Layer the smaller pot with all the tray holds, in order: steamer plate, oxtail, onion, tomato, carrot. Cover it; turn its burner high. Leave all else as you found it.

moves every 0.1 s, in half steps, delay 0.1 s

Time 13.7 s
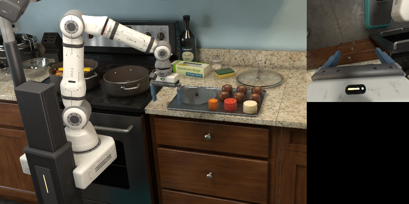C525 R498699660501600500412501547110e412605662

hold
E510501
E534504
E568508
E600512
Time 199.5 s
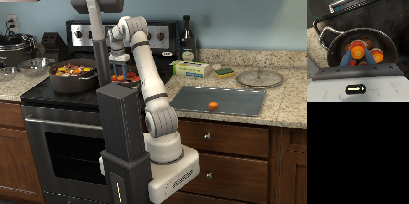C525 R441708765500600500416500554041e471622681

R502520499
R500508500
R500500500
hold
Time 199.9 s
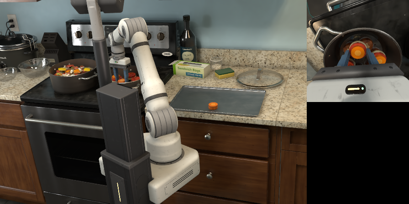C525 R441712765500600500416500554051e471623683

hold
hold
R507472496
R518448489
R549444473
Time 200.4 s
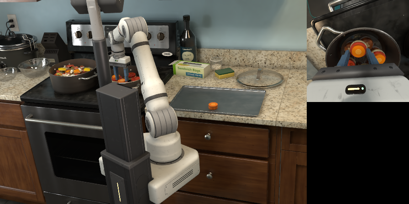C525 R442708764500600500416500554051e471622682

R578460457
R594472449
R596480446
R596486446
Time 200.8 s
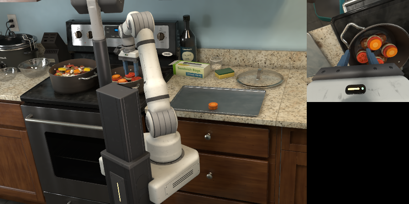C525 R460700754500600500416499554051e481613668

R598492448
R597494446
R597496446
R597496446500500500500
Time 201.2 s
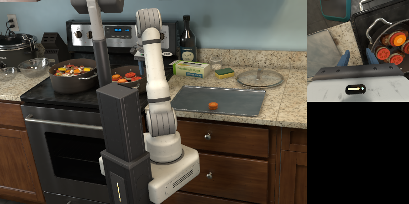C525 R481699742500600500416499554051e488608655

R597498446
R597500446
R597500446
R598502448
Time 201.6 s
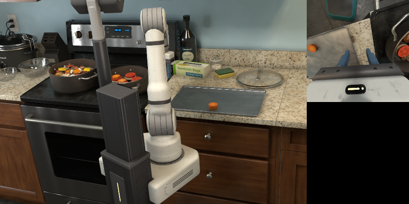C525 R499699732499600501416499554051e492606647

R600502447499500498503
R600506447
R597508446
R597514446
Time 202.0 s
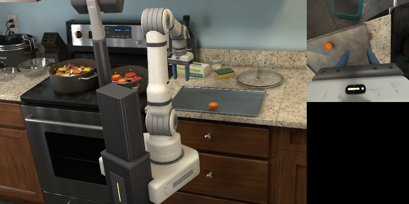C525 R520700720499600501416499554054e494605639

R596520448
R594530449
R591540452
R582558456
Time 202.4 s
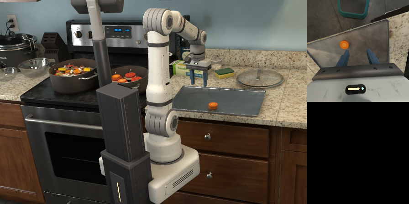C525 R543706708499600501416499554054e498605639

R567570464
R542570479
R520558491
R505534497
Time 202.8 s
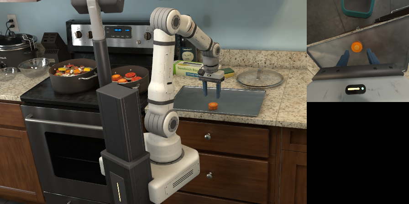C525 R552718703500600500416499554054e503606643

R500512500500500500500
hold
hold
hold
R502516499
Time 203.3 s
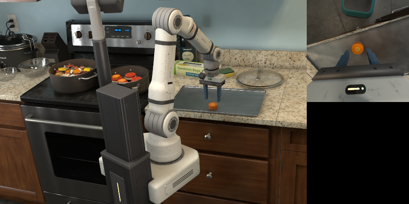C525 R552721703500600500416500554054e505607646

R502532499
R502536499
R500530500499500498500
R498518499
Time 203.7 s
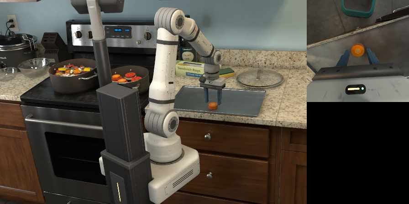C525 R553726703500600500416500554054e508607648

hold
hold
R500498500500500500486
hold
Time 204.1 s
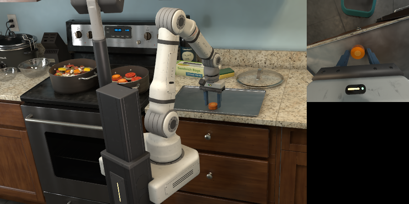C525 R552729702500600500416500554054e509608650

hold
R500500500
hold
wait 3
R501472502500500500497
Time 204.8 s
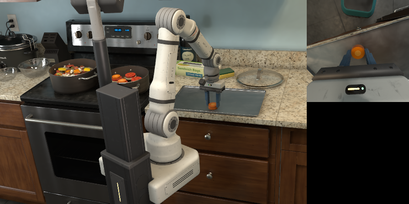C525 R552729703500600500416500554042e509608650

R497442505500500500508
R485418512
R471410524
R454416539
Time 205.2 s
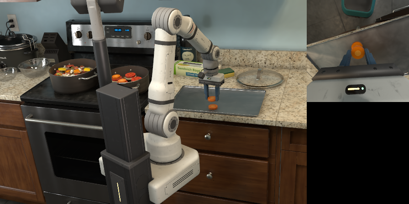C525 R551718704501600500416501554041e504606644

R441430551
R431446559
R426458565
R420470566501498502500
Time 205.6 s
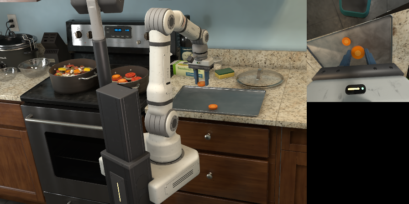C525 R537702715501600500416501554041e497605641

R419478569
R417486571
R417490571
R417494571
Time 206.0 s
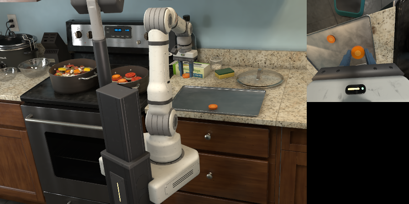C525 R522697728501600500415501553041e496606646

R417498571
R415502572
R415502572500500500500
R417502571
